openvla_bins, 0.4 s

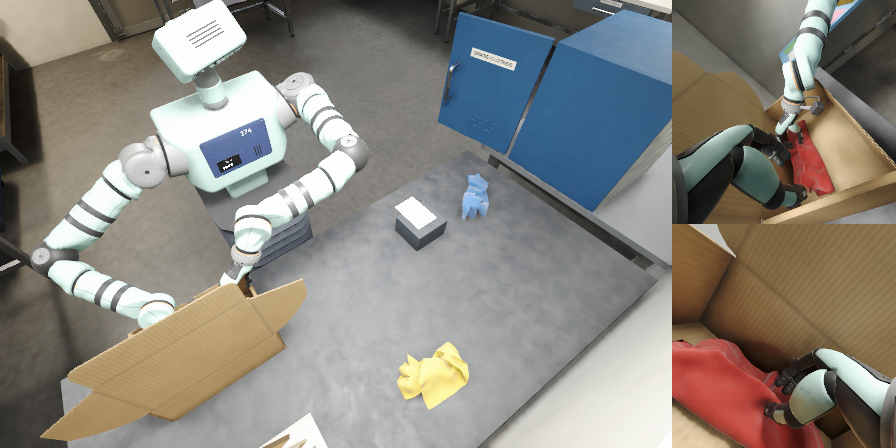R -316 369 863, 32 66 67, 53 46 -71, 21, tips 12 22 104, 18 56 105, 3 56 105. L -236 167 826, 7 61 79, 62 -65 44, 35, tips 12 -16 104, 18 -63 105, 3 -63 105. Base. Camera 925, -7 -60 -79

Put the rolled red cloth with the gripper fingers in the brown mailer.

125 116 117 128 128 128 68 128 128 128 128 128 128 128 128 128 128 128 128 128 128 128 111 128 128 128 128 128 128 128 128 128 128 128 128
